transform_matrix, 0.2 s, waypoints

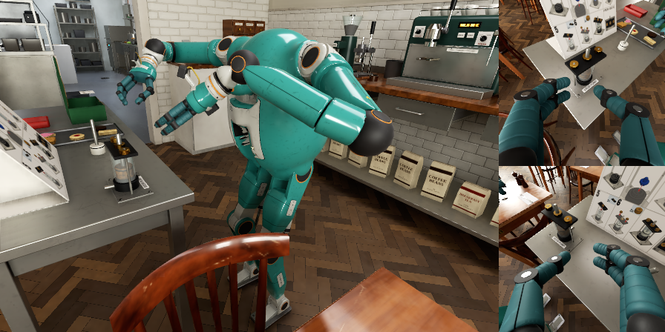R 460 -151 1058, 59 54 -60, 68 -74 1, 33, tips 0 -26 146, 12 25 147, -12 25 147. L 456 150 1056, 58 -55 -60, -68 -73 2, 34, tips 0 26 146, 12 -25 147, -12 -25 147. Base. Camera 691 815 1268, -54 -73 -43, -81 58 3
right matrix: 0.442 0.676 0.589 0.460 0.412 -0.737 0.536 -0.151 0.797 0.006 -0.604 1.058; gripper: 0.033; thumb: 0.000 -0.026 0.146; index: 0.012 0.025 0.147; middle: -0.012 0.025 0.147
left matrix: 0.446 -0.682 0.580 0.456 -0.399 -0.732 -0.553 0.150 0.801 0.015 -0.599 1.056; gripper: 0.034; thumb: 0.000 0.026 0.146; index: 0.012 -0.025 0.147; middle: -0.012 -0.025 0.147
base: 0.000 0.000 0.000

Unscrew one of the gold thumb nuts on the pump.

right matrix: 0.446 0.674 0.589 0.460 0.403 -0.738 0.541 -0.152 0.799 -0.004 -0.601 1.058; gripper: 0.034
left matrix: 0.445 -0.682 0.581 0.456 -0.397 -0.732 -0.554 0.150 0.803 0.016 -0.596 1.056; gripper: 0.035
base: 0.012 0.023 0.002
